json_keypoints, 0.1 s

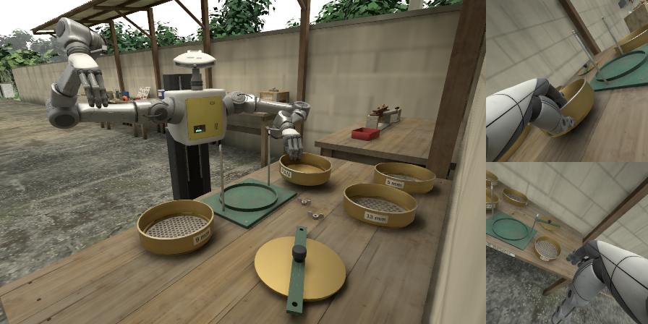R 398 -544 351, 0 0 -100, 100 0 0, 104, tips 9 -10 133, 25 112 135, 7 113 135, -11 113 131. L 625 129 73, 39 -21 -90, -79 43 -44, 0, tips 17 -43 134, 25 -62 135, 7 -57 136, -11 -59 132. Base. Camera 1340 -701 424, -75 58 -32, 62 78 -2
{"right": {"points": [398.2, -544.5, 471.2, 336.1, -544.4, 351.4, 459.8, -544.4, 351.0], "thumb": [8.8, -10.0, 133.1], "index": [24.9, 112.3, 134.9], "middle": [6.5, 112.7, 135.3], "ring": [-11.4, 113.1, 131.3]}, "left": {"points": [579.0, 154.3, 181.1, 617.3, 133.2, 68.9, 633.2, 124.6, 77.7], "thumb": [17.4, -43.2, 133.7], "index": [24.7, -62.3, 135.0], "middle": [7.3, -56.7, 135.5], "ring": [-10.9, -58.6, 132.4]}, "base": [0.0, 0.0, 0.000]}

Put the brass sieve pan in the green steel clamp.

{"right": {"points": [397.7, -545.2, 471.0, 335.5, -544.9, 351.2, 459.2, -544.9, 350.8]}, "left": {"points": [577.2, 145.8, 236.9, 616.8, 124.4, 125.2, 632.5, 115.9, 134.2], "thumb": [20.3, -72.1, 119.7], "index": [22.5, -46.6, 129.0], "middle": [6.3, -47.5, 130.4], "ring": [-10.9, -51.6, 129.4]}, "base": [0.2, -0.1, 0.000]}
